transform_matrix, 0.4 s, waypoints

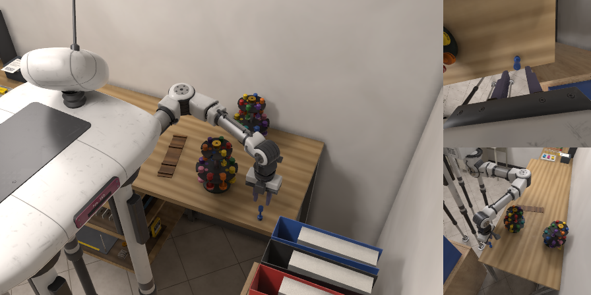R 527 -362 107, 1 0 -100, 8 -100 0, 34. Base. Camera -402 -706 1256, 65 35 -68, 48 -88 0
matrix: 0.996 0.084 0.007 0.527 0.084 -0.996 0.003 -0.362 0.007 -0.002 -1.000 0.107; gripper: 0.034
base: 0.000 0.000 0.000

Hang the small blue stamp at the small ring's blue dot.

matrix: 0.996 0.091 0.007 0.527 0.091 -0.996 0.001 -0.362 0.007 -0.001 -1.000 0.074
